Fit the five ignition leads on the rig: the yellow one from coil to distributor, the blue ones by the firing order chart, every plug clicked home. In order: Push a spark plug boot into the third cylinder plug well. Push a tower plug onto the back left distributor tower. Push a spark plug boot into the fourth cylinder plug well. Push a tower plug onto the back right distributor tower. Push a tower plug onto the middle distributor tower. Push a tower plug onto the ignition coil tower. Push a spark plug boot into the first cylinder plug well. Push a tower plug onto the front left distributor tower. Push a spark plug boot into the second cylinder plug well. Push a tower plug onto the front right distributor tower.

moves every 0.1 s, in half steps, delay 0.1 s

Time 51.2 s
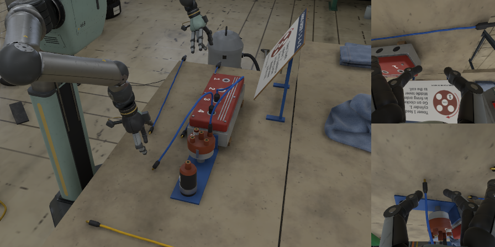C536 R462699484522598501500500600042t500469645i523602629m500529647r477603629e401592438 L526670645541588476551500586045t500532645i523397629m500469646r477398629e446593715

R518534482498504506500
R510516497
hold
hold
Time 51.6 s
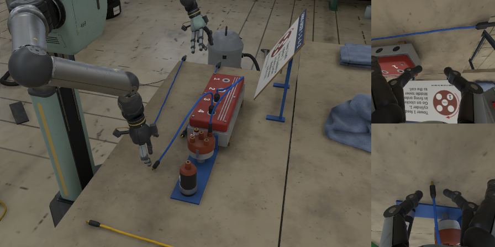C536 R465704482519598499501500600042t500469645i523602629m500529647r477603629e405594439 L527670645540588476551500586045t500532645i523397629m500469646r477398629e446593715

hold
hold
hold
hold
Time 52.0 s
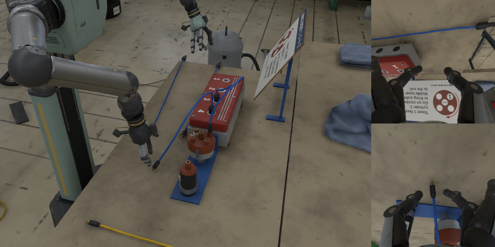C536 R465704482519598499501501600042t500469645i523602629m500529647r477603629e405594439 L526670645541588476551500586045t500532645i523397629m500469646r477398629e446593715

hold
hold
R504508500502496496500t500503500m500496500
R510520496500492494500t500505500m500495500
R514528493499490491500m500495500
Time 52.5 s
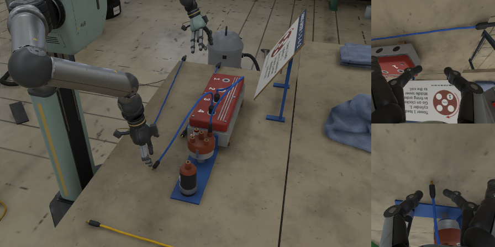C536 R466706482521598500499500600040t500470645i523602629m500527647r477603629e405595439 L526670645541588476551500586045t500532645i523397629m500469646r477398629e446593715

R517528494500490489500t500505500m500495500
R514522497501494492500t500505500m500495500
R509514499t500505500m500495500
R504506502t500505500m500495500
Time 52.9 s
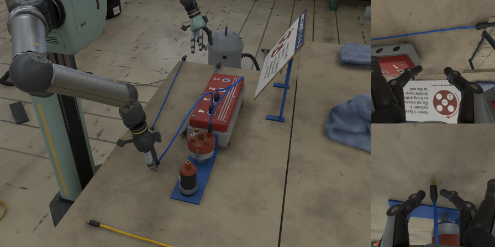C536 R470711481526597501494500600028t500475645i523602629m500521647r477603629e404598439 L526670645540588476551500586045t500532645i523397629m500469646r477398629e446593715

Rt500505500m500495500
Rt500505500m500495500
Rt500505500m500495500
Rt500504500m500495500
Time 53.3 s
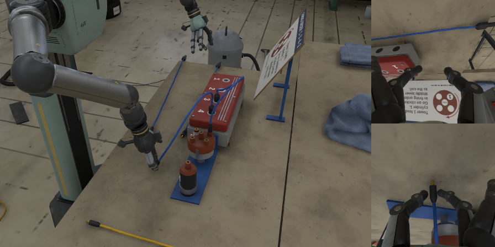C536 R470712481526597501494500600017t500481645i523602629m500516647r477603629e405599440 L526670645540588476551500586045t500532645i523397629m500469646r477398629e446593715

Rt500504500m500495500
Rt500502500m500498500
Rt500511495i500498502m500482491r500498502
Rt500523488i500495504m500465478r500495504
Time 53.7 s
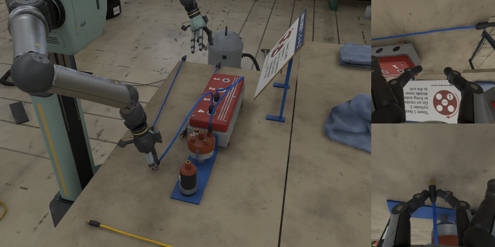C536 R470712481526597502494500600012t500483645i523602629m500513647r477603629e405599440 L526670645540588476551500586045t500532645i523397629m500469646r477398629e446593715

Rt500531481i500494505m500456466r500494505
Rt500530482i500494505r500494505
Ri500494505r500494505
R497486501t500528484i500493505m500456468r500494505
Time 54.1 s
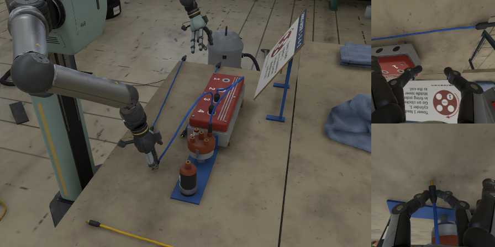C536 R470712481526597502494500600007t500486643i523596634m500512646r477597634e405599440 L526670645540588476551500586045t500532645i523397629m500469646r477398629e446593715

R498464499i500493505r500493505e496480498
R508438501499502491500i500493504e485468494
R524416503498506480500i500493504m500456467e472470489
R541406506499510471500i500493504r500497502
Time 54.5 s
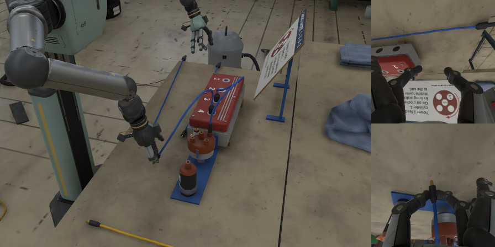C536 R472702482531595501495501600007t500486643i523588640m500512646r477589640e403595439 L527670645540588476551500586045t500532645i523397629m500469646r477398629e446593715

R554410505499510470500i500493504r500497502
R567418506499510470500i500493504
R575426507499510470500
R582432510498510467500e524488505
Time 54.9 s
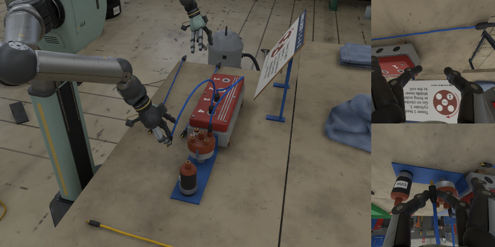C536 R485683483551586497503502600007t500486643i523580644m500512646r477587642e398591437 L526670645541588476551500586045t500532645i523397629m500469646r477398629e446593715

R589442510498512467500
R591458509498512467500
R591482505499510471500
R571502501499506480500
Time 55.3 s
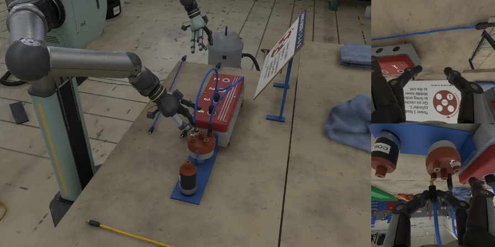C536 R508672485571570490513501599007t500486643i523578645m500511646r477586642e407591440 L526670646540588476551500586045t500532645i523397629m500469646r477398629e446593715

R544516498500502489500
R520518498e519510508
R505510498e511502505
hold
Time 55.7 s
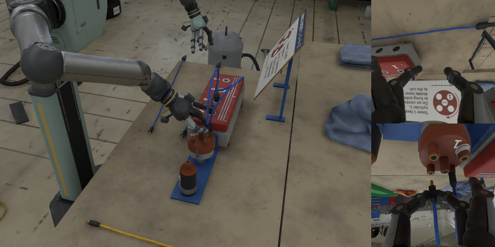C536 R515675484574567490514500599007t500486643i523578645m500511646r477586642e411593442 L527670645540588476551500586045t500532645i523397629m500469646r477398629e446593715

hold
hold
R496504498506500502500
R497508497509500504500
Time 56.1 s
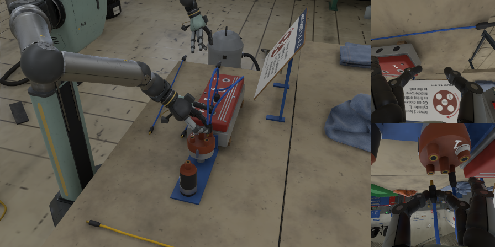C536 R515676485574567490513500599007t500486643i523578645m500511646r477586642e411593442 L526670645541588476551500586045t500532645i523397629m500469646r477398629e446593715

R497510497509498504500
R497512497507498503500
R496514498
R496514498
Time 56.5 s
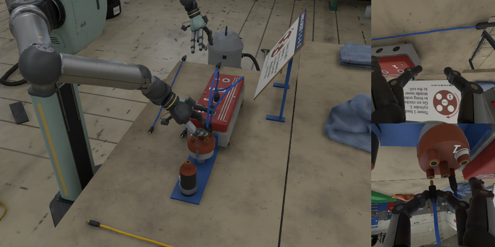C536 R515679484572570495513494599007t500486643i523578645m500511646r477586642e410595441 L526670645540588476551500586045t500532645i523397629m500469646r477398629e446593715

R498512499
R498510499
hold
R497504501
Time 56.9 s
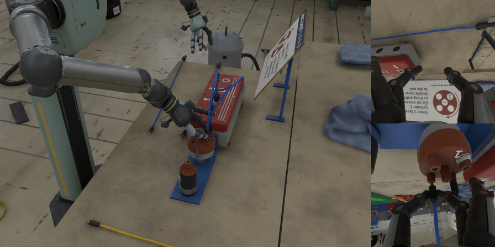C536 R515681484572569495513494599007t500486643i523578645m500511646r477586642e410596442 L526670645541588476551500586045t500532645i523397629m500469646r477398629e446593715

hold
hold
hold
R498510499
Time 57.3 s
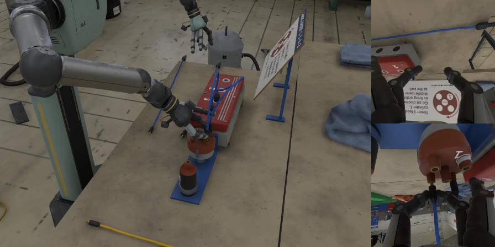C536 R515681484572569495513494599007t500486643i523578645m500511646r477586642e410596442 L526670645540588476551500586045t500532645i523397629m500469646r477398629e446593715

R498518499
R497524501
R496528500
R496530500
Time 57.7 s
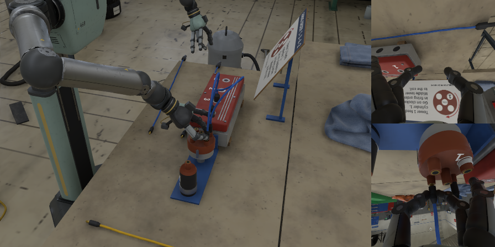C536 R515682484573569495513494599007t500487643i523578645m500512646r477586642e411597442 L526670646541588476551500586045t500532645i523397629m500469646r477398629e446593715

R496532498
R498524499
R498524499500500504500
hold
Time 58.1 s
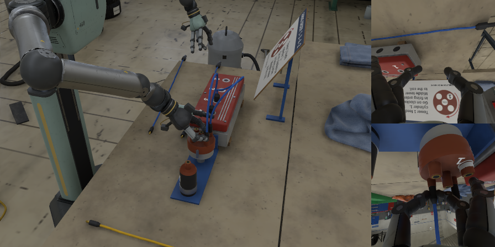C536 R515683484573568495513494599007t500487643i523578645m500512645r477586642e411598442 L526670646541588476551500586045t500532645i523397629m500469646r477398629e446593715

hold
R498514499
R498506499e506492500
R498500499
